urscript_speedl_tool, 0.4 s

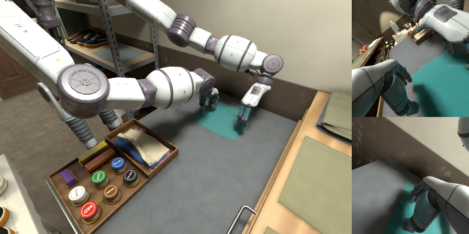R 161 562 744, 0 100 1, 65 0 76, 63, tips 22 16 154, 29 100 155, 6 100 154. L 329 535 628, 4 100 -4, 65 0 76, 63, tips 21 -16 153, 30 -100 155, 6 -100 155. Base. Camera 606, -1 64 77, 100 2 0

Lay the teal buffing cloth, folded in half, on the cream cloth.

speedl(in_tool([0.006, 0.037, 0.032, 0.00, 0.00, 0.00]), a=5) # right
rq_move(118) # right
set_thumb([0.000, 0.000, 0.000]) # right
set_index([0.000, 0.000, 0.000]) # right
set_middle([0.000, 0.000, 0.000]) # right
speedl(in_tool([0.052, 0.011, 0.070, 0.01, 0.08, 0.01]), a=5) # left
rq_move(119) # left
set_thumb([0.000, 0.000, 0.000]) # left
set_index([0.000, 0.000, 0.000]) # left
set_middle([0.000, 0.000, 0.000]) # left
set_base([0.000, 0.000, 0.000])
